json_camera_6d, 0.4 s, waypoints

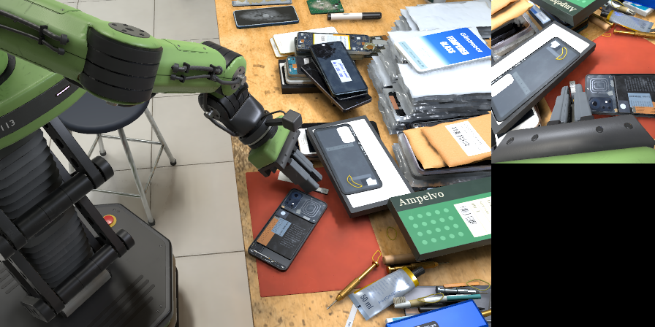R 117 31 930, 69 64 32, -36 70 -62, 11. Camera 1494, 0 -66 -75
{"arm": {"position": [0.117, 0.031, 0.930], "rotation": [0.623, -0.309, -0.719, -0.363, 0.700, -0.615], "gripper": 0.011}}

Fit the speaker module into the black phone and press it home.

{"arm": {"position": [0.105, 0.016, 0.894], "rotation": [0.754, -0.491, -0.436, -0.104, 0.567, -0.817], "gripper": 0.009}}
